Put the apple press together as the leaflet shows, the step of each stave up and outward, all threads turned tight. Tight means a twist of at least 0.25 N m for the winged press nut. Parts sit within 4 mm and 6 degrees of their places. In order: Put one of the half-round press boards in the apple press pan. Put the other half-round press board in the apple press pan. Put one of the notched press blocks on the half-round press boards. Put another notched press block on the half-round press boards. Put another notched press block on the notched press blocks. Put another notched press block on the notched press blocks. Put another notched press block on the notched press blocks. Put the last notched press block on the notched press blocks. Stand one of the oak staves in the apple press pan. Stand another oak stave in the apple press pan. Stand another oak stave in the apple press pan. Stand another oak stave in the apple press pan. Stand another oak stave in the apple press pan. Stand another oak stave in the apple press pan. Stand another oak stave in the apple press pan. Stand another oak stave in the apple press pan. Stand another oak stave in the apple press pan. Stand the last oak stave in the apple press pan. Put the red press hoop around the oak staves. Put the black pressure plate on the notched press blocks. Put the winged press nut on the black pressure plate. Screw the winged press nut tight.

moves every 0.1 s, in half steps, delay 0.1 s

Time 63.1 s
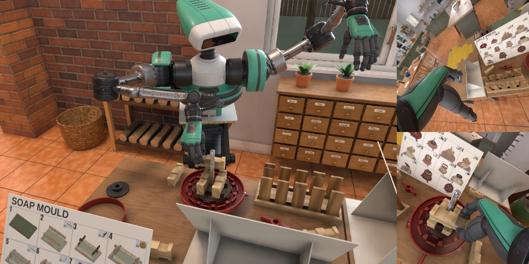C531 R500659474522597493470500405023t514528624i523565625m506566625r490542556l478541551e414601509 L618573484500600500497500600096t515512623i521394624m504394625r487393622l472396602e626574576

R512506492
hold
hold
hold
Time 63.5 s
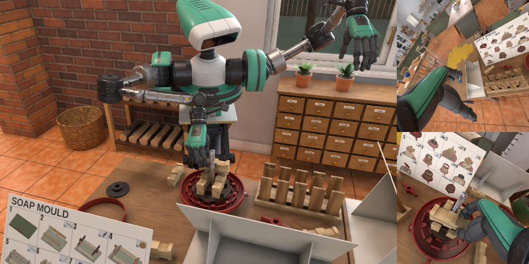C531 R503660473522597493469500405023t514528624i523565625m506566625r490542556l478541551e415601508 L618573484500600500497500600096t515512623i521394624m504394625r487393622l472396602e626574576

R501506498501504498500
R502514496
R502518496500504500500
R501516498
R500516500
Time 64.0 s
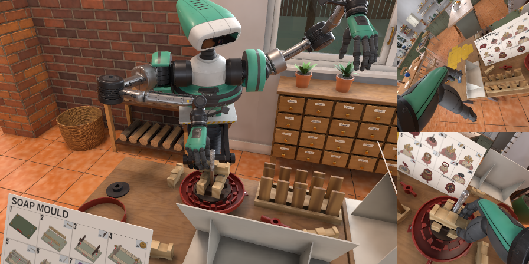C531 R503663472522597493467501406023t514528624i523565625m506566625r490542556l478541551e417603507 L618573484500600500497500600096t515512623i521394624m504394625r487393622l472396602e626574576

R499516502
hold
hold
hold
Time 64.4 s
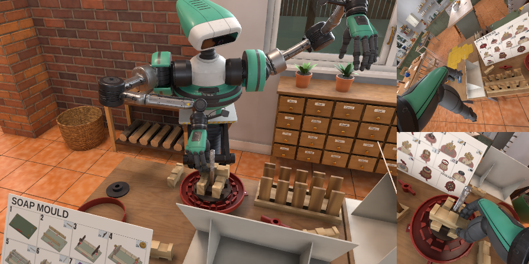C531 R503666472522597493467501406023t514528624i523565625m506566625r490542556l478541551e417604507 L618572484500600500497500600096t515512623i521394624m504394625r487393622l472396602e626574576

hold
Rt502516496i499491498m499493498r500501499
R500502500t501506499i500497499m500498499r500501500
Rt500499500i500501500m500501500r500499500
Rt500499500i500501500r500499500
Rt500498500i500502500m500502500
Rt500498500i500502500m500502500
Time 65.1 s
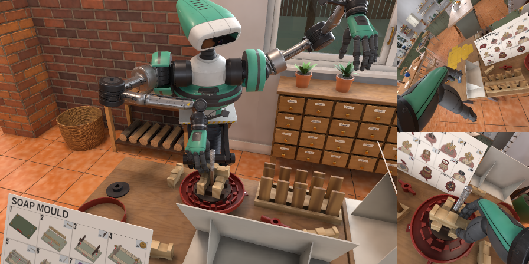C531 R503666472522597493467501406026t514526624i524567626m506567625r490542556l478541551e417604507 L618573484500600500497500600096t515512623i521394624m504394625r487393622l472396602e626574576

Rt500496500i500505500m500505500r500500502l500499501
Rt501496500m500503500r500499504l500499504
Rm500502500l500499503
Rt501499500r500499506l501499506
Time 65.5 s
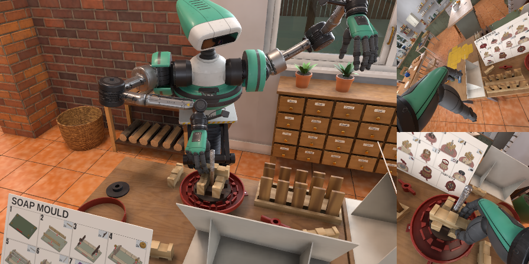C531 R503666472522597493467501406035t514522624i524572626m506571625r490541559l478540554e417604507 L618573484500600500497500600096t515512623i521394624m504394625r487393622l472396602e626574576

R500496500l501499504
R500480500r500500504l501499504
R500464500r500500502e498478504
R497460497r500500502
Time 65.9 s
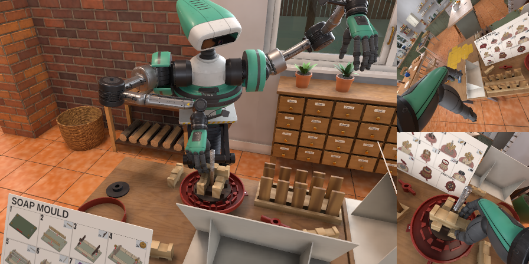C531 R503664472522597493467501406036t515521624i524572626m506572625r490540565l479539559e416603508 L618573484500600500497500600096t515512623i521394624m504394625r487393622l472396602e626574576

R492468490
R478476466
R462482439
R445492413500496500500
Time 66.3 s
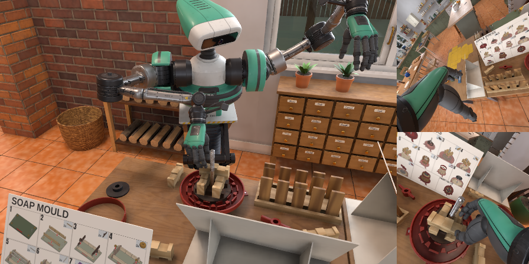C531 R500658468522597493467501406036t515521624i524572626m506572625r490540566l479539560e413601510 L618573484500600500497500600096t515512623i521394624m504394625r487393622l472396602e626574576

R432502399500494500500e465506524
R425514394499492502500e471510520
R425528395499492502500e478516514
R425546400499492502500e485524509
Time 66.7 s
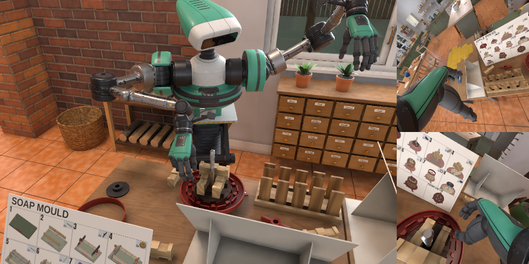C531 R486659447522597494471501404036t515521624i524572626m506572625r490540566l479539560e407603514 L618573484500600500497500600096t515512623i521394624m504394625r487393622l472396602e626574576

R426556402499492502500e495526502
R426558402497492501500e505528494
R427558401497492501500e515524487
R428552401497494501500e524526480
